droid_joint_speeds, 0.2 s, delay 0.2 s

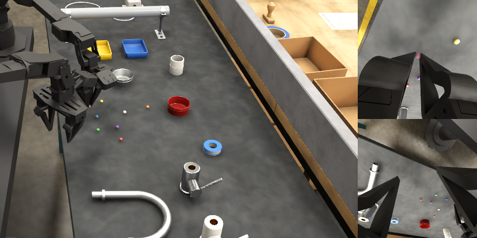R joints 44 1 104 0 75 -1, 314 -225 129, 0 0 -100, -70 71 0, 66. L joints 55 44 52 0 79 0, 388 6 49, 5 -7 -100, 81 58 0, 8. Camera 384 -1267 977, 17 78 -61, 99 -14 9

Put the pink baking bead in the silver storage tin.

[0.00, 0.00, 0.00, 0.00, 0.00, 0.00, 0.00, -0.39, -0.36, 0.59, 0.00, -0.32, 0.02, 0.94]
